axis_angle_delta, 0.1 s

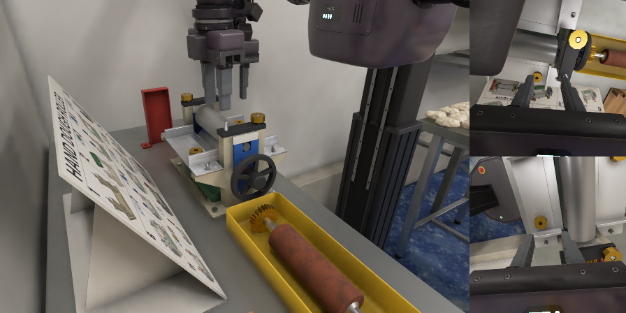R 376 -76 192, 0 0 -100, 99 -11 0, 42. L 471 42 226, -1 0 -100, -9 100 0, 42. Base. Camera 696 527 391, -42 -78 -47, -88 48 -1

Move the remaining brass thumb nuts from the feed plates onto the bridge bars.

right position: -1.2 0.6 -1.4; rotation: 0.09 0.00 1.00 5.5
left position: 1.0 -0.6 -0.3; rotation: 0.00 -0.02 1.00 24.5
base: 0.0 0.0 0.0
